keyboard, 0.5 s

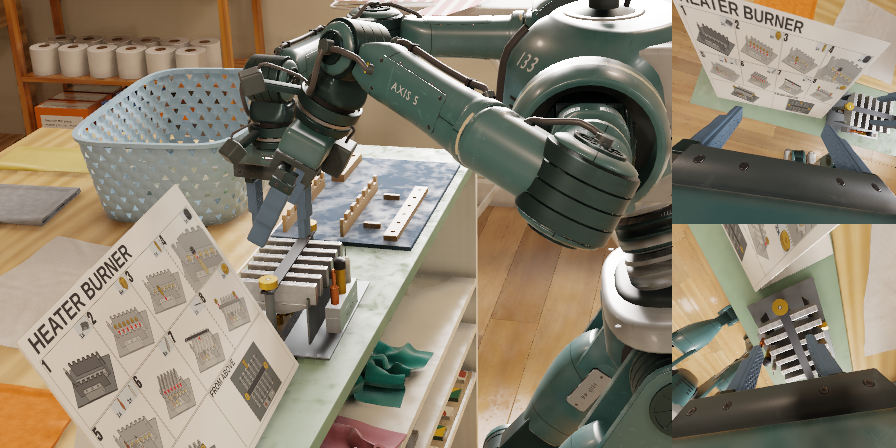R -109 617 1422, -1 100 -1, -91 0 42, 60. L -91 480 1141, -46 88 11, 25 1 97, 110. Base. Camera 792, -2 40 92, 100 5 0

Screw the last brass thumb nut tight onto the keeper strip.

R> d41 r56 w69 e17
